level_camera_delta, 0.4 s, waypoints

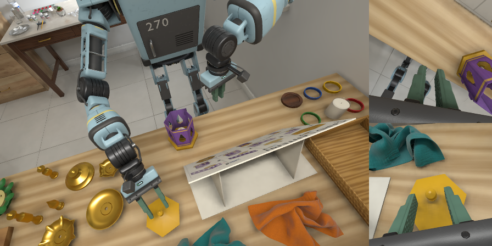R -164 598 106, 41 67 -62, -84 0 -55, 44. L 55 491 454, 0 100 1, -81 1 -58, 16. Base. Camera 659, -11 81 57, 99 13 0

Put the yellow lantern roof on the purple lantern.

R504507492500501500457 L500500500 B500500500
